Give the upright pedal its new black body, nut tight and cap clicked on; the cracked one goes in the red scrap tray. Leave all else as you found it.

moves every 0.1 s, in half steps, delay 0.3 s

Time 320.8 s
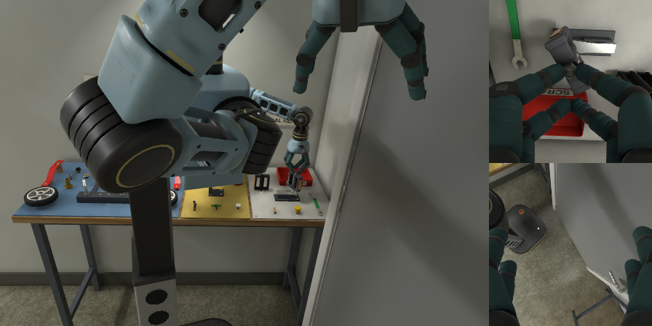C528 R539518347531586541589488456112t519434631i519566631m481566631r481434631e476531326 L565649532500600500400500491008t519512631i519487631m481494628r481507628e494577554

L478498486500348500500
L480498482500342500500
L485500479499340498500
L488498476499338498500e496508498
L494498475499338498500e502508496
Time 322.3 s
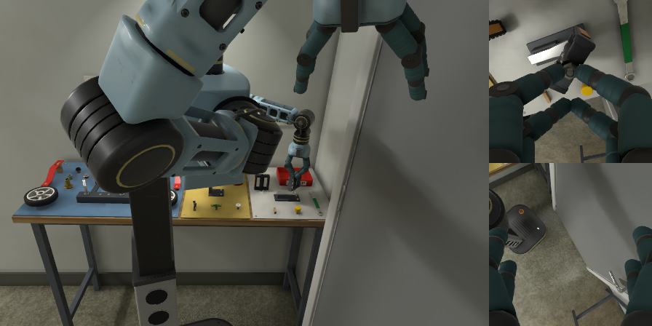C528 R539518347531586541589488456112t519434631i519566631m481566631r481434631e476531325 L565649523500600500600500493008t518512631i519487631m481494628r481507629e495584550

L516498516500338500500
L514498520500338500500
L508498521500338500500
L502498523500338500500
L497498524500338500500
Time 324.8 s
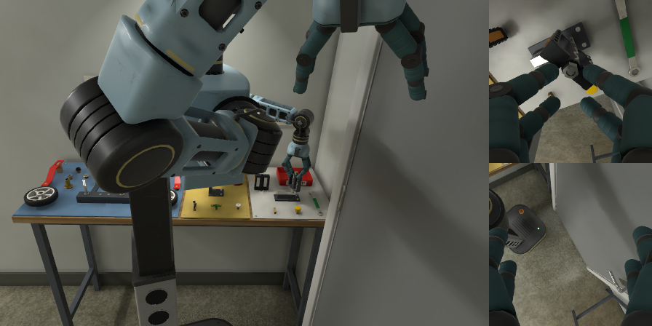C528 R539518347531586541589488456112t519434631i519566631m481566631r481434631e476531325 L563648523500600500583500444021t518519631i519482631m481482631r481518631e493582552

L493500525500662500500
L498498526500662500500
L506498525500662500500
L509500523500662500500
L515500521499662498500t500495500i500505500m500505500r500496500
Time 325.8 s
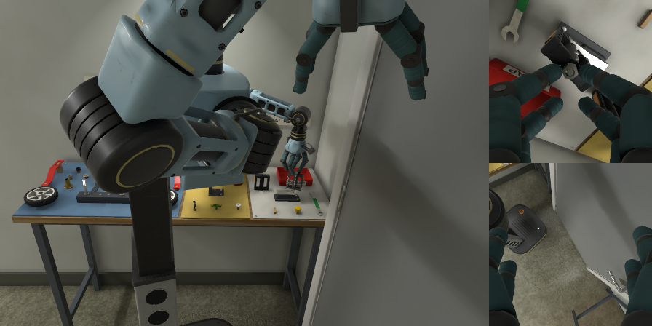C528 R539518347531586541589488456112t519434631i519566631m481566631r481434631e476531325 L564649531500600499407500463014t518515631i519485631m481486631r481515631e493577554

Lt500496498i500507497m500504498r500497498
Lt500493497i500512496m500508497r500493497
Lt500491496i500515494m500511495r500490495
hold
Lt500491497
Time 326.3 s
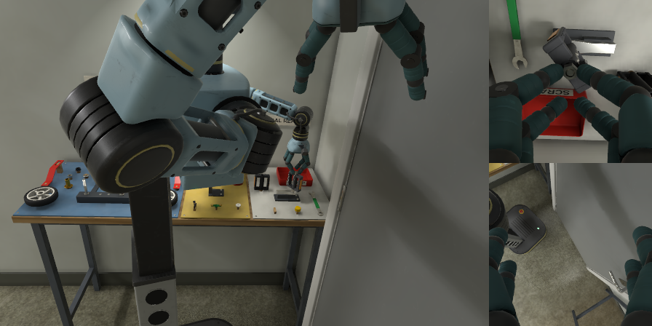C528 R539518347531586541589488456112t519434631i519566631m481566631r481434631e476531325 L565649532500600500400500492010t518513631i519487631m481492630r481510629e494577554

L496498501500488500500t500491497i500513495r500494498
L489498498500446500500
L482498495500400500500
L479498490500364500500
L478498486500348500500
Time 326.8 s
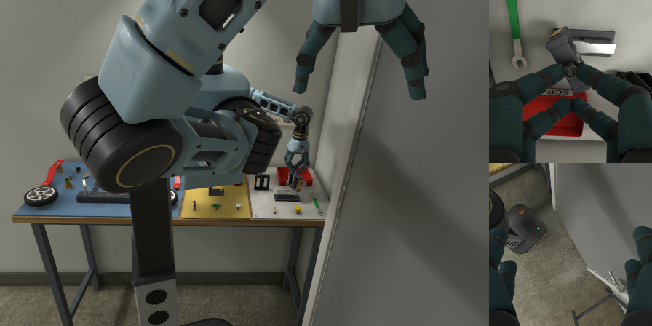C528 R539518347531586541589488456112t519434631i519566631m481566631r481434631e476531325 L565649532500600500401500485009t518512631i519487631m481495628r481507628e494577554

L480498482500342500500
L485498479500340500500e493506500
L490498475500338500500e499506498
L494498475500338500500
L499498474500338500500
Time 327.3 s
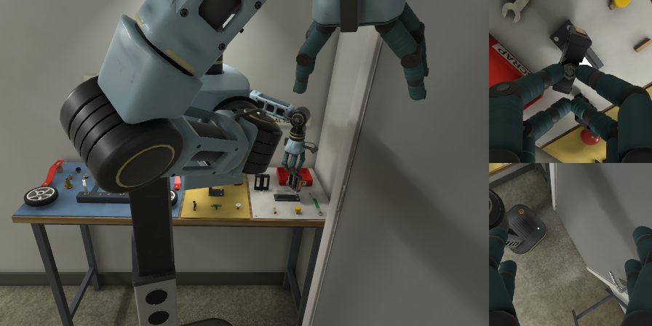C528 R539518347531586541589488456112t519434631i519566631m481566631r481434631e476531325 L561649529500600500457500410009t518512631i519487631m481495628r481507628e491578554

L506498477500338500500
L511498478500338500500
L516498481500338500500
L519498485499338498500
L520498491499338498500
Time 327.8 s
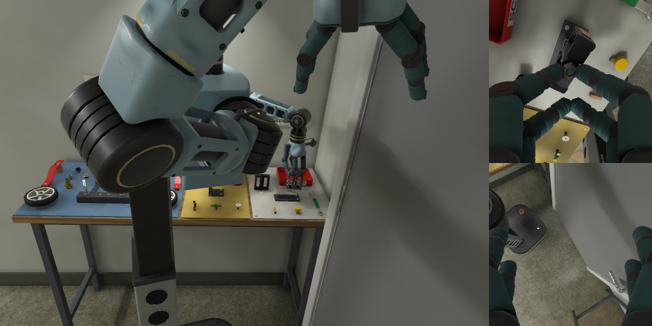C528 R539518347531586541589488456112t519434631i519566631m481566631r481434631e476531326 L562649524500600500560500420009t518512631i519487631m481495628r481507628e492581553

L522498497500338500500
L523498501500338500500
L522498507500338500500
L520498511500338500500
L516498516500338500500
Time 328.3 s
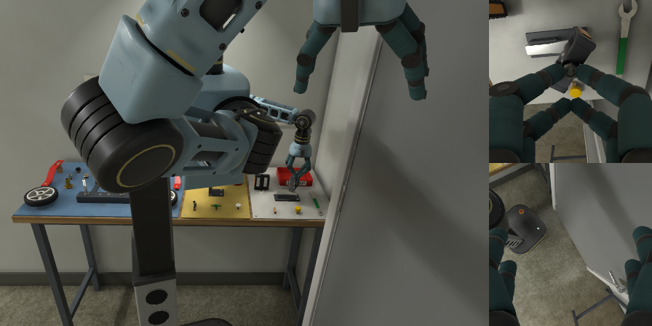C528 R539518347531586541589488456112t519434631i519566631m481566631r481434631e476531326 L567648523500600500599500517009t518512631i519487631m481495628r481507628e495585550

L512498521500338500500
L506498523500338500500
L502498523500338500500
L497498524500338500500
L493498522500350500500t500494497i500510496m500504498r500496498
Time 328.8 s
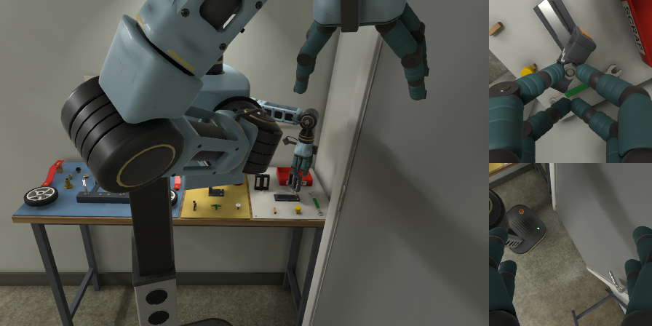C528 R539518347531586541589488456112t519434631i519566631m481566631r481434631e476531326 L570648526500600500530500595009t518512631i519487631m481495628r481507628e497589547

L491498516500392500500t500498499i500503499m500501499r500499499
L495498506500450500500t500501500i500499500m500499500r500501500
L499498496500528500500t500503500i500496500m500497500r500503500
L504498485500592500500t500505500i500495500m500494501r500506501
L504498478502632499500t500506500i500495500m500492502r500507502
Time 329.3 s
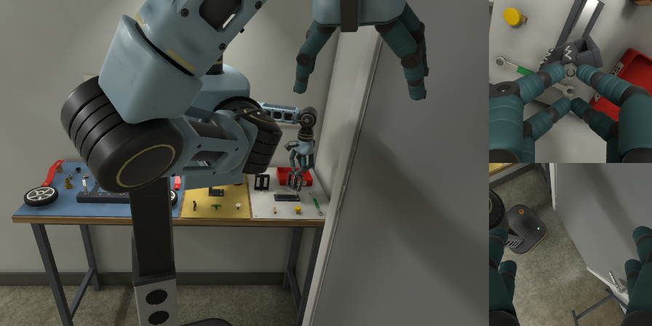C528 R539518347531586541589488456112t519434631i519566631m481566631r481434631e476531325 L570648530500600499447501585011t518513631i519486631m481494629r481508628e495591546

L500500476502652499500t500503500i500497500m500492502r500507502
L494500475500658500500m500493502r500506502
L490500478500660500500r500504501
L484498480500662500500
L480498482499662498500
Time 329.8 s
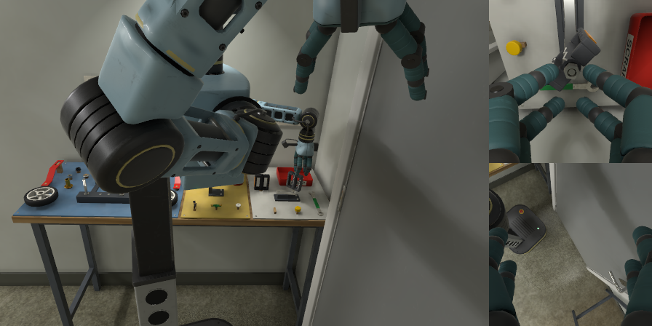C528 R539518347531586541589488456112t519434631i519566631m481566631r481434631e476531325 L570648526500600500522500597022t518519631i519481631m481485631r481516631e497589547

L475498486500662500500m500499500r500501500
L474500491500660500500
L473500497500660500500
L472500502500662500500
L474498508500662500500
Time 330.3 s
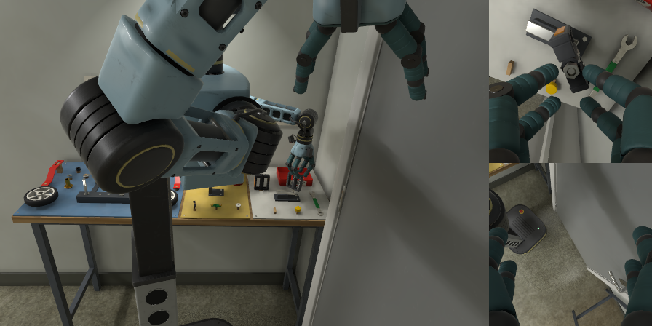C528 R539518347531586541589488456112t519434631i519566631m481566631r481434631e476531325 L567648522500600500597500525022t518519631i519481631m481482631r481518631e496585550

L475500513500662500500
L478500518500662500500
L483498521500662500500
L488500525500662500500
L494498526500660500500
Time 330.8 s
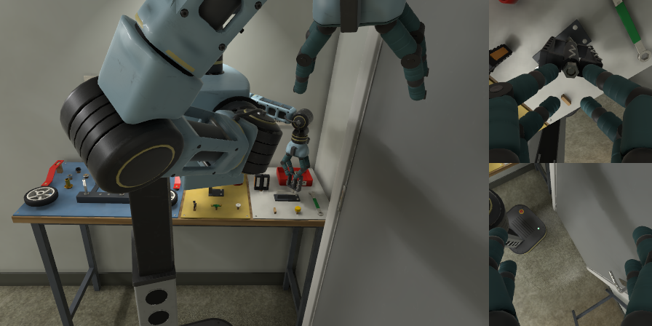C528 R539518347531586541589488456112t519434631i519566631m481566631r481434631e476531325 L562648524500600500567500426022t518519631i519481631m481482631r481518631e492581553

L501500526500660500500
L504498524500662500500
L510500522500662500500
L514498520500662500500t500495500i500506500m500505500r500495500
L519500516500662500500
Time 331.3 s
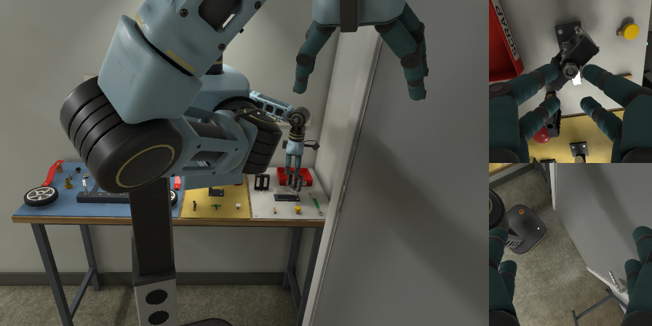C528 R539518347531586541589488456112t519434631i519566631m481566631r481434631e476531325 L561648529500600500466500406022t518519631i519481631m481482631r481518631e491578554

L520498511500650500500t500495500m500505500r500495500
L515498507500608500500t500495500m500505500r500495500
L508498501500562500500t500498499i500505498m500503499r500497499
Lt500495498i500510496m500507497r500493497
Lt500493496i500514494m500511495r500490495
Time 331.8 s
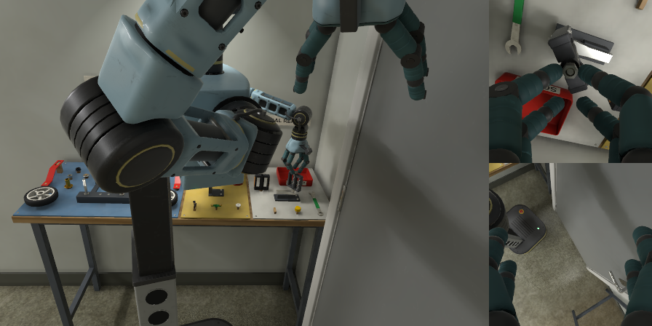C528 R539518347531586541589488456112t519434631i519566631m481566631r481434631e476531325 L565648532500600500402500480013t518514631i519485632m481487631r481513631e494576554

hold
Lt500492497i500514495m500507497r500493497
L496498501499490498500
L489498498499448498500
L481498494500400500500
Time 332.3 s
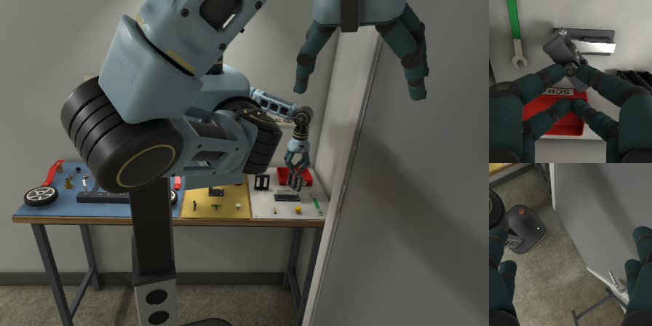C528 R539518347531586541589488456112t519434631i519566631m481566631r481434631e476531326 L565648532500600500400500492009t518512630i519487631m481494628r481507628e494576554

L478498489500364500500
L477498484500346500500
L479498480500342500500e490504502
L484498477500340500500
L490498475498338501500
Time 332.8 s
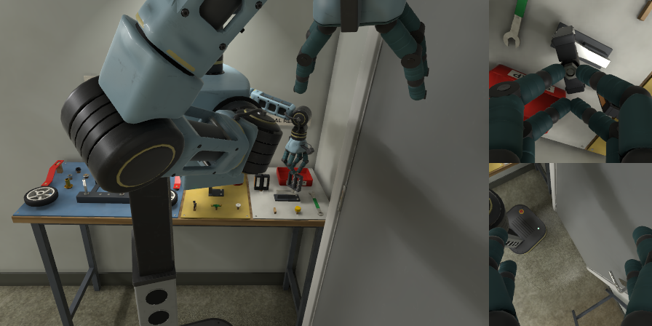C528 R539518347531586541589488456112t519434631i519566631m481566631r481434631e476531325 L563648531500600500423500436009t518512630i519487631m481494628r481506628e492577555

L496498473498338501500
L501498473500338500500
L504498475500338500500
L511498478500338500500
L516500481500338500500
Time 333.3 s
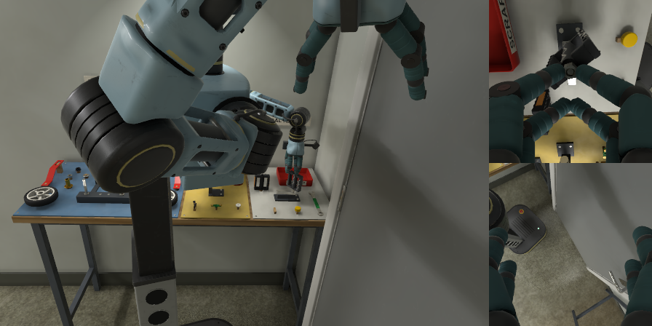C528 R539518347531586541589488456112t519434631i519566631m481566631r481434631e476531326 L561648526500600500521500402009t518512630i519487631m481494628r481506628e491579554

L520498486500338500500
L522498490500338500500
L524498496500338500500
L523498501500338500500
L522498507500338500500
